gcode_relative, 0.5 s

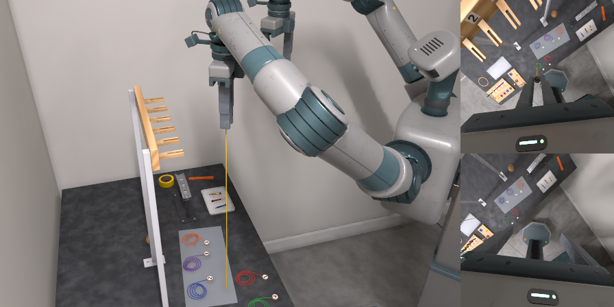R 520 56 678, 0 0 -100, 0 -100 0, 128. L 459 413 670, -1 0 -100, 36 -93 0, 19. Camera -90 1198 1177, 48 -70 -53, -83 -56 0

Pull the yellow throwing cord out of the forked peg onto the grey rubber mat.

T1 G91 G1 X0.4 Y-0.5 Z-40.2
T2 G91 G1 X-0.1 Y0.1 Z-0.5 A0.0 B0.0 C0.0 S11.2
